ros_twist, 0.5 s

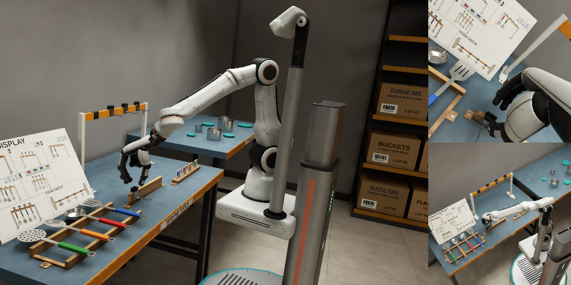R 451 375 99, -1 -1 -100, 99 16 -1, 36, tips 21 37 177, 34 95 178, 9 95 178, -14 57 94, -30 55 85. Base. Camera -424 1429 595, 45 -86 -23, -87 -48 10

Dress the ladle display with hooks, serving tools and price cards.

twist: {linear: {x: -0.004, y: -0.001, z: -0.050}, angular: {x: 0.00, y: 0.00, z: 0.00}}
gripper: {position: 0.023}
thumb: {thumb_x: 0.001, thumb_y: 0.018, thumb_z: 0.001}
index: {index_x: 0.000, index_y: -0.011, index_z: 0.000}
middle: {middle_x: 0.000, middle_y: -0.015, middle_z: 0.001}
ring: {ring_x: 0.000, ring_y: 0.000, ring_z: 0.000}
little: {little_x: 0.000, little_y: 0.000, little_z: 0.000}
cmd_vel: {linear: {x: 0.000, y: 0.000}, angular: {z: 0.000}}
